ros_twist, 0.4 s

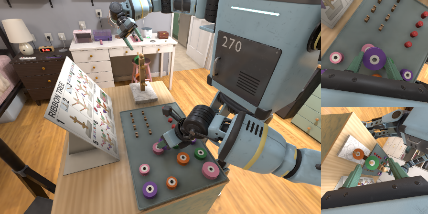R 326 -497 261, -26 69 -68, -61 42 67, 72. L 425 58 67, 14 -49 -86, -98 -19 -5, 56. Base. Camera 637 368 530, -39 -68 -62, -88 47 4

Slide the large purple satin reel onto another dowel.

right_twist: {linear: {x: 0.000, y: 0.000, z: 0.000}, angular: {x: 0.00, y: 0.00, z: 0.00}}
right_gripper: {position: 0.072}
left_twist: {linear: {x: -0.053, y: -0.114, z: 0.016}, angular: {x: -0.68, y: -0.13, z: -0.07}}
left_gripper: {position: 0.046}
cmd_vel: {linear: {x: 0.000, y: 0.000}, angular: {z: 0.000}}
